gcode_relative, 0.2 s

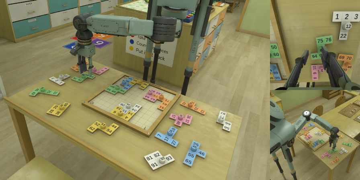R 565 -335 57, -1 1 -100, -24 -97 0, 40. Base. Camera 1390 178 603, -79 -24 -56, -34 94 8

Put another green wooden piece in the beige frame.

G91 G1 X-2.8 Y-14.6 Z-5.4 A0.0 B0.0 C5.0 S39.8
